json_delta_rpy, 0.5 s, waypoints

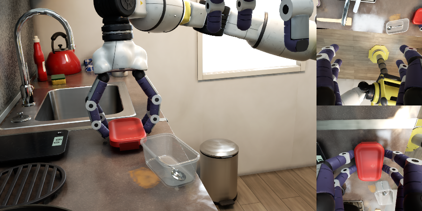R 792 85 40, -2 11 -99, -97 -23 0, 91, tips 29 -58 234, 29 58 234, -29 58 234, -29 -58 234. L 508 445 338, 0 0 -100, 30 -95 0, 202, tips 29 117 235, 29 -117 234, -29 -117 234, -29 117 234. Camera 632 952 384, 7 -95 -31, -100 -6 -5

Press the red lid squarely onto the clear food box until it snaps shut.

{"right": {"position": {"x": -0.4, "y": -0.1, "z": 56.0}, "rotation": {"roll": 0.0, "pitch": -0.1, "yaw": 0.0}, "grip": 0.38, "thumb": {"thumb_x": 0.0, "thumb_y": 20.6, "thumb_z": -3.6}, "index": {"index_x": 0.0, "index_y": -30.5, "index_z": -5.8}, "middle": {"middle_x": 0.0, "middle_y": -30.6, "middle_z": -5.8}, "ring": {"ring_x": 0.0, "ring_y": 30.6, "ring_z": -5.8}}, "left": {"position": {"x": -0.9, "y": 0.4, "z": 55.7}, "rotation": {"roll": 0.1, "pitch": -0.1, "yaw": 0.1}}}
